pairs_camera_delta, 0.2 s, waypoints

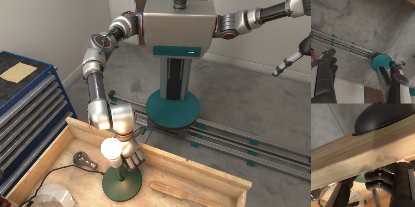R -110 229 797, -3 81 58, 77 39 -50, 0, tips 0 2 144, 23 11 108, 0 11 108, -23 11 108. L 493 -103 723, 2 67 74, -100 -6 7, 126, tips 0 76 145, 23 -74 147, 0 -74 147, -23 -74 147. Base. Camera 785, -2 -67 -74

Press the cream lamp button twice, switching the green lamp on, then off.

R: position x=+0 y=-4 z=-5 rotation rx=+0.0 ry=-0.1 rz=+0.1 thumb thumb_x=+0 thumb_y=-4 thumb_z=+2 index index_x=+0 index_y=+0 index_z=+0 middle middle_x=+0 middle_y=+1 middle_z=+0 ring ring_x=+0 ring_y=+0 ring_z=+0 | L: position x=+0 y=+1 z=+0
